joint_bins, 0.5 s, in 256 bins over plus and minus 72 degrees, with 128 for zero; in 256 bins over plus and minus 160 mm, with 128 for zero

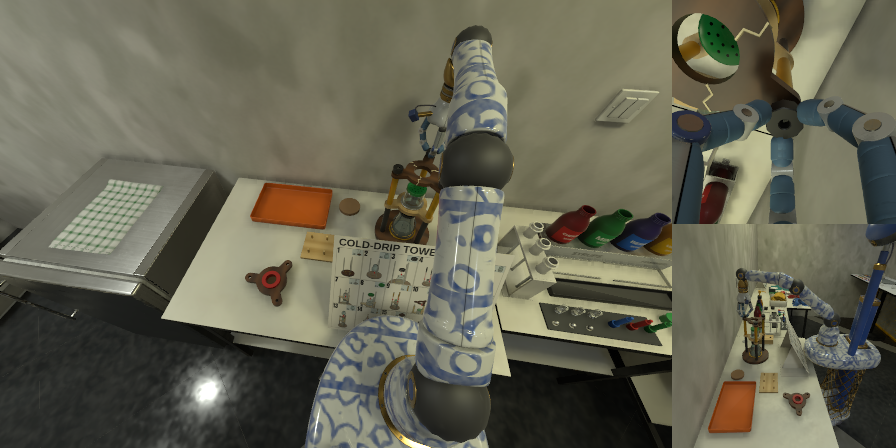R joints -2 46 -13 43 10 92 3, 647 -28 326, 0 1 -100, 99 -16 0, 21, tips 0 -19 146, 16 10 146, -17 8 146. Torso joints 578. Base. Head 8 53. Camera 13 161 774, 59 8 -80, 14 -99 0

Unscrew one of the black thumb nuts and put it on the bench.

135 128 147 127 115 128 27 12 128 128 128 129 127 128 128 129 128 128 128 128 128 128 128
